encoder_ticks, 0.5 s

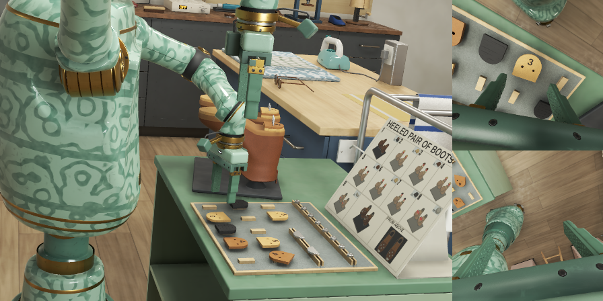R joints 13 130 10 122 164 -100 61, 319 -352 432, 0 0 -100, 0 -100 0, 110. L joints 71 45 -93 121 96 -99 -46, 355 174 84, -2 1 -100, -44 90 2, 66. Torso joints 368. Base. Camera 160 -1557 702, 11 95 -28, 99 -8 10
2191,3526,2163,3431,3912,908,2740,110,2856,2562,989,3421,3137,918,1527,66,368,0,0,2048

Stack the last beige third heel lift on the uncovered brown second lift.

2191,3526,2163,3431,3911,908,2740,110,2816,2553,987,3395,3084,947,1404,66,368,0,0,2048
